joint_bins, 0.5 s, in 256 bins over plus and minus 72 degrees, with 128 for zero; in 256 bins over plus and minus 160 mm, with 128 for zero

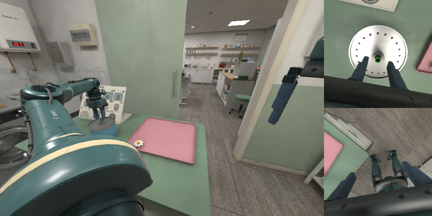R joints 143 6 -101 78 -38 97 -110, 351 33 377, 0 0 -100, 0 -100 0, 110. L joints 51 112 -68 52 109 -88 -22, 119 786 140, -1 0 -100, 59 -81 -1, 44. Torso joints 370. Base. Head 54 24. Camera 83 75 472, 53 74 -41, 81 -59 0

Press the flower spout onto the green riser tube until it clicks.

128 128 128 128 128 128 128 255 129 137 130 157 128 131 149 71 128 128 128 128 128 128
